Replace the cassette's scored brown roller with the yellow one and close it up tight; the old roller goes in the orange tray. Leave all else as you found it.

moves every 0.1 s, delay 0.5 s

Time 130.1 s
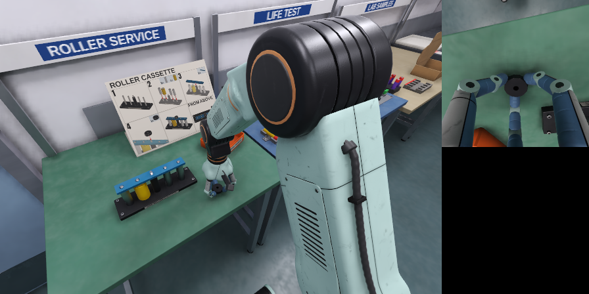C543 R498646359500600500401500512030t500478647i520512646m479511646e522522303

R500472500500488500500
R500463500500485500500
R500458500500483500500
R499457500500482500500
R494462500499482499500
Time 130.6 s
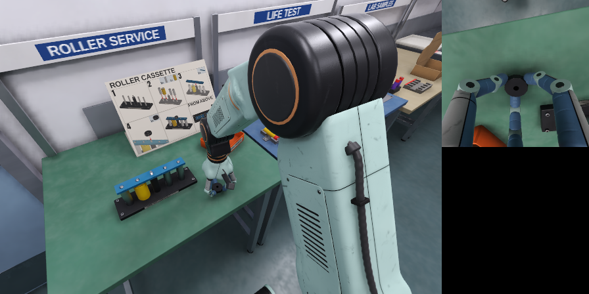C543 R498643359500600500400500508030t500478646i520512646m479512646e523522302

R489468500499482499500
R481476500500482500500
R474483500500483500500
R466491499500483500500
R460497499499482500500
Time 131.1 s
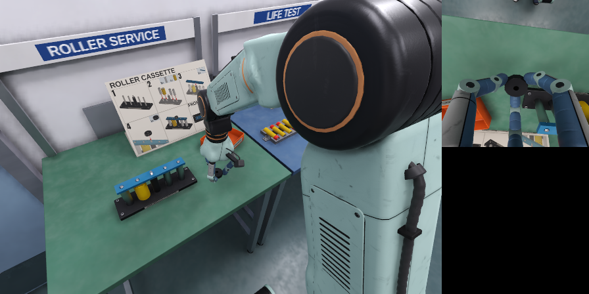C543 R497621359500600500403500475030t500478646i520512646m479512646e528515291

R457500500499482500500
R456500500500483501500
R457500499500483501500
R456500498500482501500
R457501499500482501500
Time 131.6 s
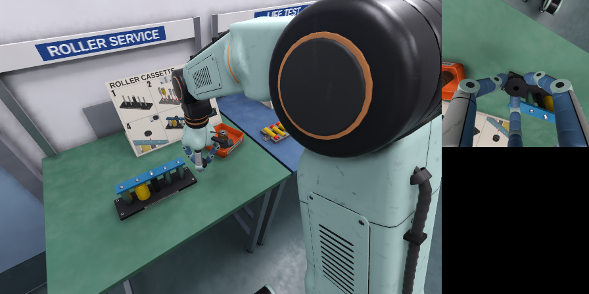C543 R484613359501600500415501448030t500478646i520512646m479512646e526516290

R459501499500483501500
R466503499500486501500
R476506500500490501500
R487509500500495500500
R495510500
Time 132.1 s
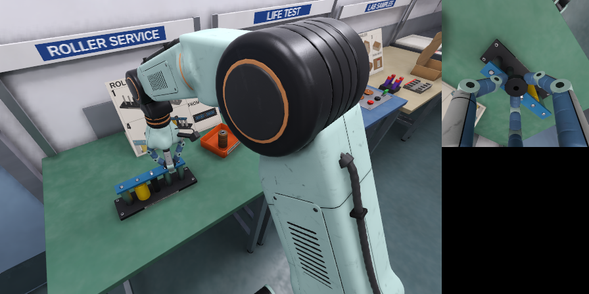C543 R460613358501600500437500422030t500478646i520512646m479512646e515521297

R498507500501500501500
hold
hold
hold
hold
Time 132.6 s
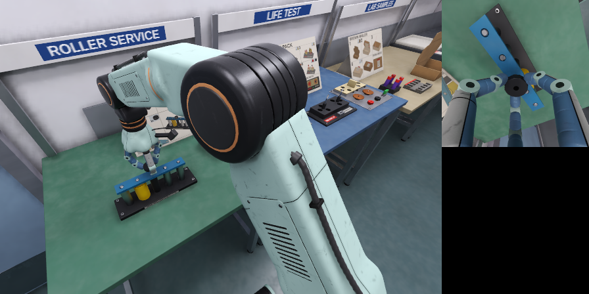C543 R446616358501600500453500412030t500478646i520512646m479512646e506528301

R501502500
R501504500499500500500
R500505500
R500505501
R500504500
R500504500
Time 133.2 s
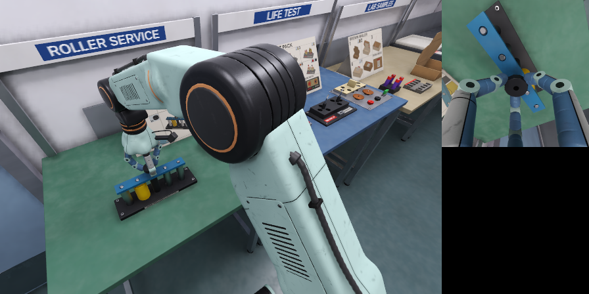C543 R446617358500600501453500412030t500478646i520512646m479512646e506528301

hold
hold
R501501499500522500500i485490493m517492492
R501501499500544500500
R501501499500552499500
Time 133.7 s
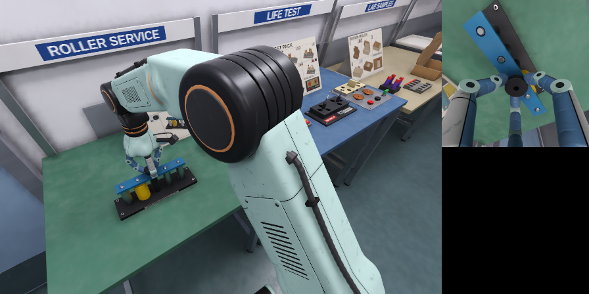C543 R446619358500600500453500412030t500478646i520512646m479512646e505529302

R500501498500552499500t500512495i483492493
R500501498500552500500
R500501498500553500500i482494492m516490492
R500501498500552500500
R499501498500554500500
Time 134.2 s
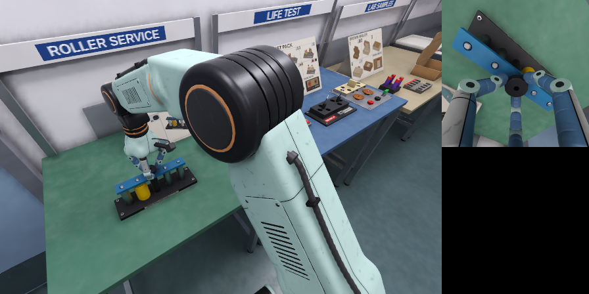C543 R446620358500600500421500439030t500479646i521510646m480513646e505529302

R499501499500553500500
R498501499500553500500
R498501499500553500500
R498501500500553500500
R498501500500552500500
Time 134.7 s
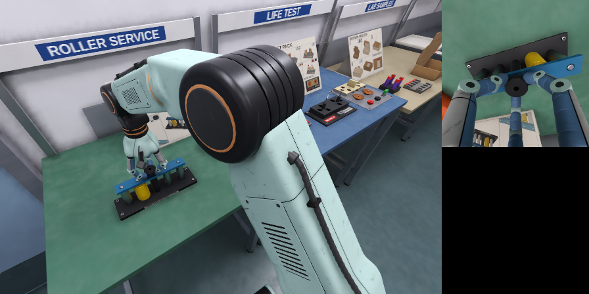C543 R446620358500600500405500532030t500479646i521511646m479513646e506528301

R498501500500552500500
R498501501500553500500
R499501501500553500500
R499501501501553500500i483494493m516490492
R499501501501553500500
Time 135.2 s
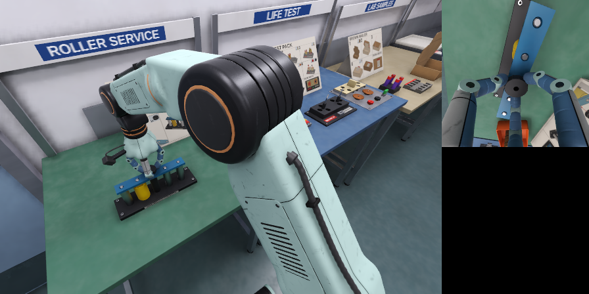C543 R445620357500600500484500599030t500479646i520511646m479513646e505529302

R499501501500552500500
R499501502500553500500
R500501502500553500500
R500501502500553500500
R500501501500553500500i483493492m517490491
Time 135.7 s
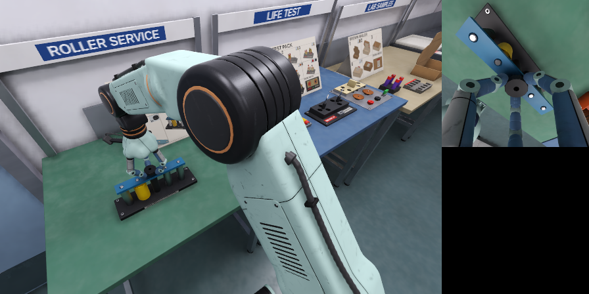C543 R445620358500600500574500568030t500479646i520512646m479512646e505529302

R501501501501548500500t500509496i487495494m513492494
R501501501501531500500t500503499i495498499m505497499
Rt500499500i501500500m499501500
Rt500497500i503502500m497502500
Rt500495500i504503500m496502500
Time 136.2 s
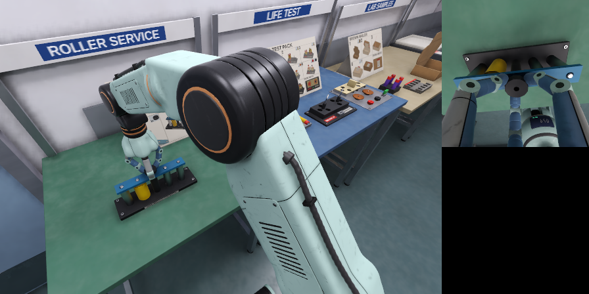C543 R445620358500600500599500484030t500479646i520512646m479512646e505529302

Rt500493500i505503500m495503500
Ri503502500m498502500
Ri501500500m500501500
R499499500500496500500m501500500
R500499500499477500500
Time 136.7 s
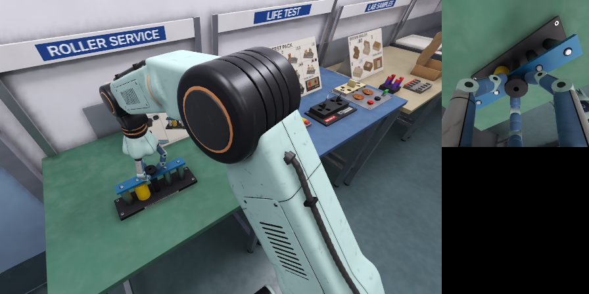C543 R445620358500600500586500450035t500476646i522513646m476513646e505529302

R500500500499457500500
R500500500500447500500
R500500500500445500500
R500500500500444500500
R500500500500445500500
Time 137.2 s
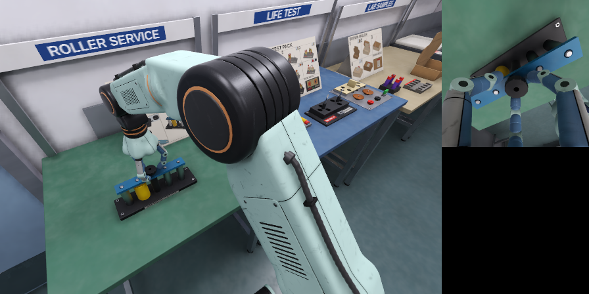C543 R445620358500600500593500463044t500470647i526515647m474515646e505529302

R500500500500444500500
R500499500500445500500
R501499500499445500500
R501500500499445500500
R500500500499444500500
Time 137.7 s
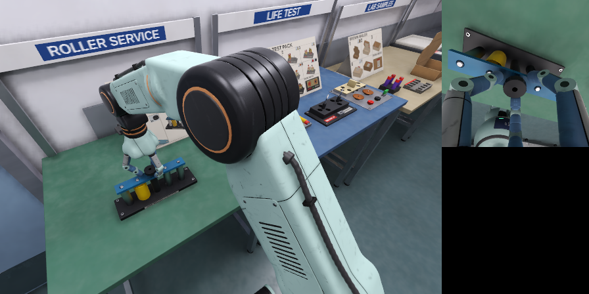C543 R445620358500600500580500560044t500470647i526515647m474515646e505529302

R500500500500444500500
R500500500500445501500
R500500499499445500500
R500500499500445500500
R500500500500445500500
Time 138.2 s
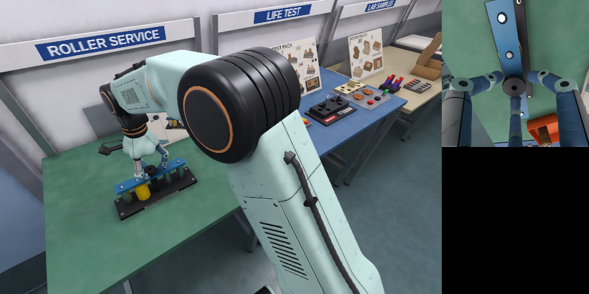C543 R445620358500600500499500600044t500470647i526515647m474515646e505529302

R500500500500444500500
R500500500499445500500
R500500500499445500500
R500500500500445500500
R500500500500445500500
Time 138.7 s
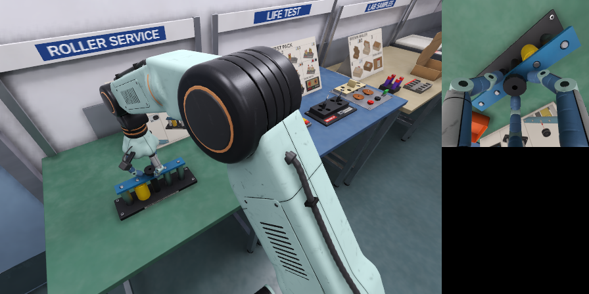C543 R445620358500600500413500550044t500470647i526515647m474515646e505529302

R500499500500444500500
R500500500500445500500
R500500499500445500500
R500500499500444500500
R501499500500444501500
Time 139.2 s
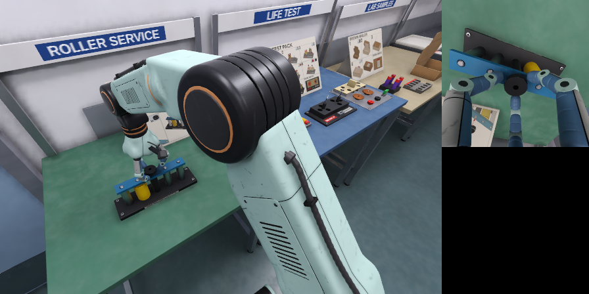C543 R445620358500600500413500450044t500470647i526515647m474515646e505529302

R501500500500445500500
R500500500500449500500
R500500500499468500500
R500500500500489500500
hold
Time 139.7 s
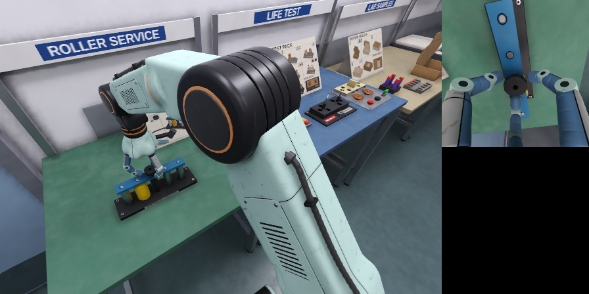C543 R445620358500600500500500400044t500470647i526515647m474515646e505529302

Rt500505500i496498500m504497500
hold
Rt500505500i496498500m504497500
Rt500505500i496497500m504498500
Rt500505500i496497500m504498500
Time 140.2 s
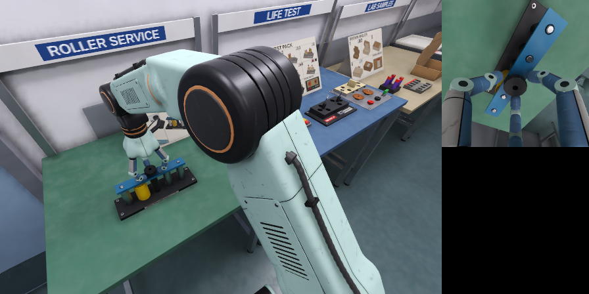C543 R445620358500600500556500417044t500470647i526515647m474515646e505529302

Rt500501500i499499500m501500500
Rt500505498i493496497m507496497
Rt500510495i487493493m513492493
Rt500514494i483491491m517490491
Rt500513494m516491492
Rm515491493
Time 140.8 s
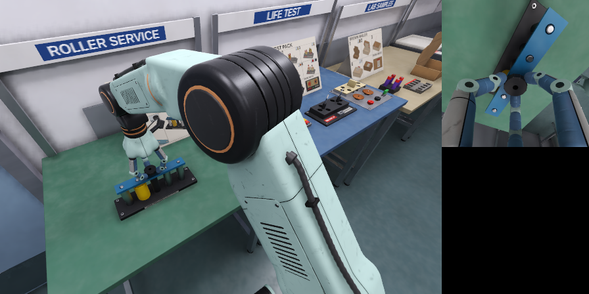C543 R445620358500600500556500417033t500476647i521512647m479512647e505529302

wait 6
R500499499500523500500
R500499499500546500500
R500499499500555500500
R500499499500555500500
R500499499500556500500
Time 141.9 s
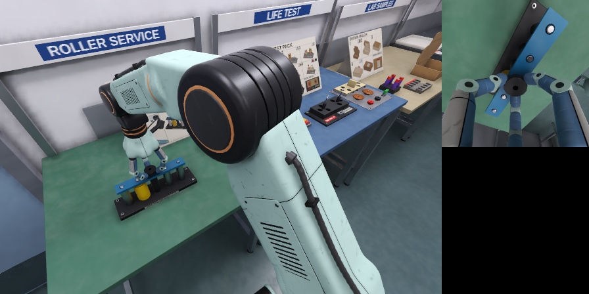C543 R446620358500600500556500417030t500477646i520512646m480512646e505529302

R500499499500555500500
R500499499500556500500
R500499499500555500500
R500499499500556500500
R500499499500556500500
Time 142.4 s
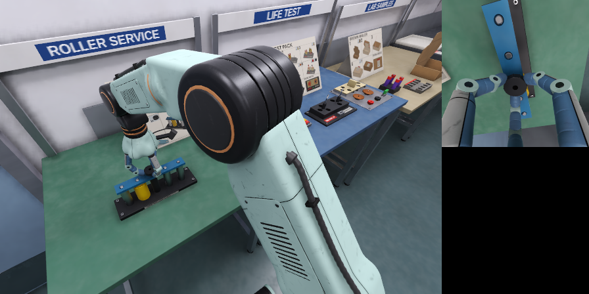C543 R446620358500600500474500403030t500477646i520511646m480511646e505529302

R500499499500555500500
R500499499500556500500i486491493
R500499499500556500500
R499499499500555500500
R499499499500554500500
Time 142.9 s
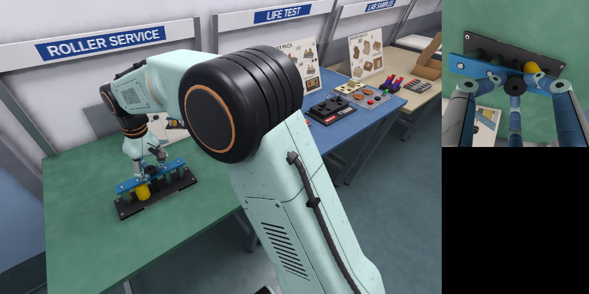C543 R446620358500600500401500484030t500477646i519512646m479511646e505529301

R500499499500556500500
R500499500500555500500
R500499500500555500500
R500499500500556500500
R500499500500556500500
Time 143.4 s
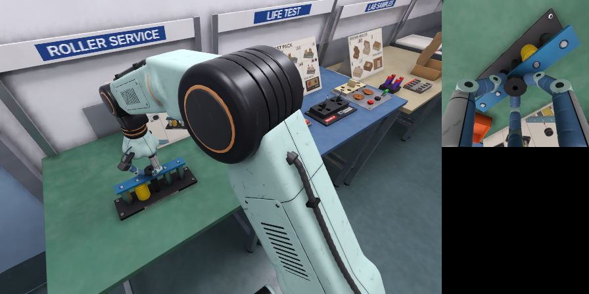C543 R445620358500600500429500570030t500477646i519512646m479511646e505529301

R500499500500555500500
R500499500500556500500
R500499500501555500500
R500499500501555500500
R500499500500556500500
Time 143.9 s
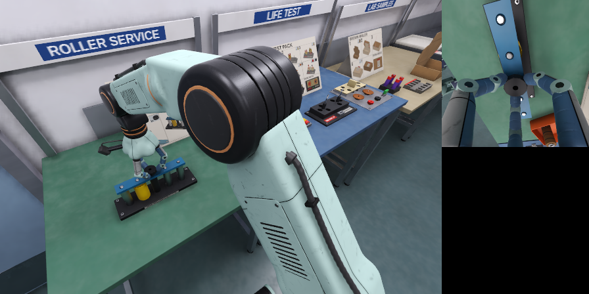C543 R445620358500600500524500597030t500477646i520512646m480512646e505529302

R500499500500555500500t500512495m515490492
R500499500500556500500
R500499499500551500500t500509497i489493495m512492495
R500499499500533500500t500503499i496498499m504497499
Rt500499500i501501500m499501500
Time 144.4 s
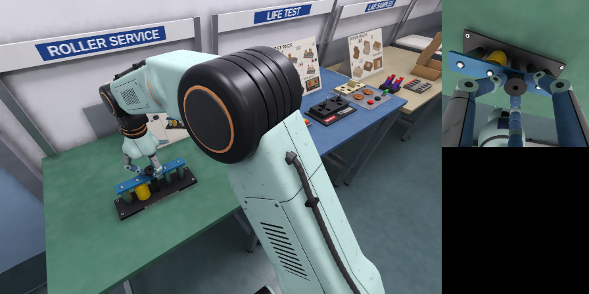C543 R445620358500600500596500529030t500477646i520511646m480512646e505529302

Rt500497500i502502500m497502500
R500500500t500496500i503502500m496502500
hold
Ri502501500m497501500
Rt500498500i502501500m498501500
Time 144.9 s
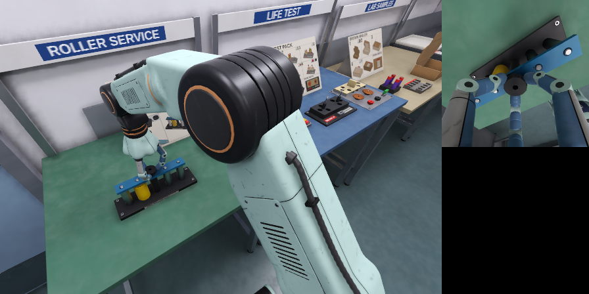C543 R445620358500600500587500450032t500476647i521512647m480512647e505529302

hold
Ri501501500
R500500500500496500500
R500500500500477500500
R500500500500457500500
R500500500500447500500
R500500500500445500500
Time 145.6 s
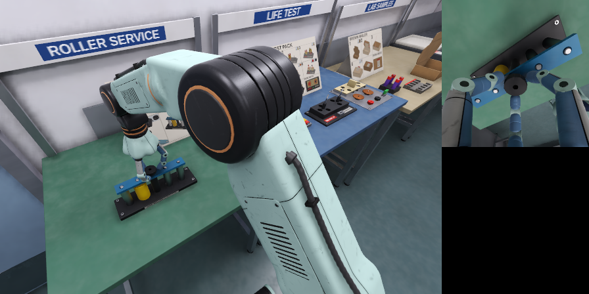C543 R445620358500600500587500451043t500471647i525514647m474515647e505529302

R500500500500445500500
R500500500500444500500
R500500500500445500500
R500500500499444500500
R500500500499445500500
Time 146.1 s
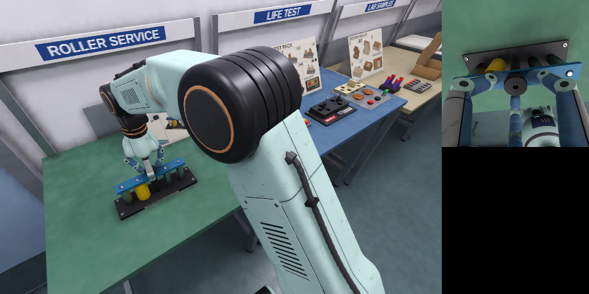C543 R445620358500600500600500503043t500470647i526515647m474515647e505529302

R500500500500445501500
R500500500500446501500
R501500500500445500500
R500500500500445500500
R500500500500444500500
